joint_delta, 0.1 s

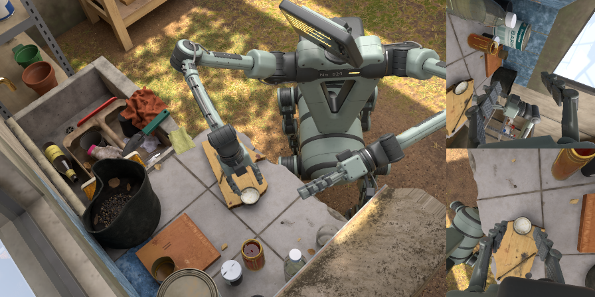R joints -28 129 37 94 133 -83 0, 524 -303 127, 4 18 -98, 43 -89 -15, 59. L joints 123 28 -108 93 -26 12 -97, 629 -143 269, 38 -90 -21, 53 3 85, 88. Torso joints 280. Camera 1181 -175 1303, -55 -15 -82, -5 99 -14

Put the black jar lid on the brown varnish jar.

R493518474553449523527526
